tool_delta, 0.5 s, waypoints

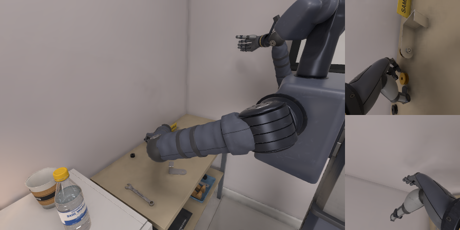R 395 -8 1093, -86 -6 50, 47 26 84, 96, tips 15 -12 123, 21 106 124, 4 106 125, -13 107 122, -28 104 102. L -150 600 877, -49 87 -7, 21 4 -98, 29, tips 16 -17 107, 16 -77 108, 6 -44 74, -9 -40 66, -21 -39 59. Base. Camera 603, -1 39 92, 100 1 0

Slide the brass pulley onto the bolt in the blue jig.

R500500500 L502500503500500500494t501494500i501505500m500500500l499500500 B500500500
